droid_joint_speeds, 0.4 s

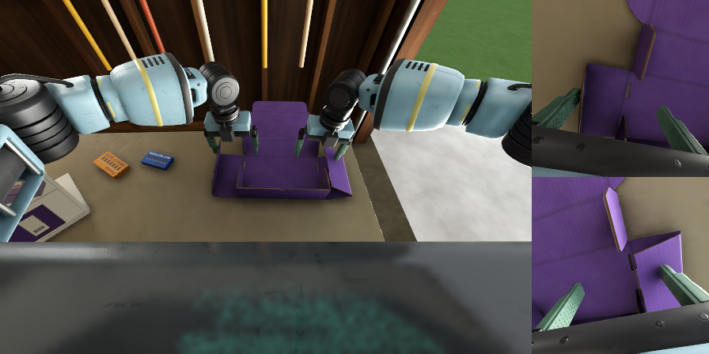R joints 103 31 -103 85 92 -71 57, 525 -154 928, 0 9 -100, -5 -99 -9, 110. L joints 100 21 -98 78 89 -77 55, 536 90 937, 1 -5 -100, -5 -100 5, 110. Torso joints 488. Base. Head 0 56. Camera 123 0 1399, 56 0 -83, 0 -100 0

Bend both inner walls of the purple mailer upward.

[-0.11, -0.13, -0.01, -0.11, -0.07, 0.07, 0.04, 0.00, -0.16, -0.29, -0.02, -0.25, -0.10, 0.09, 0.06, 0.00, 0.000, 0.000, 0.000, 0.000, 0.00, 0.00]
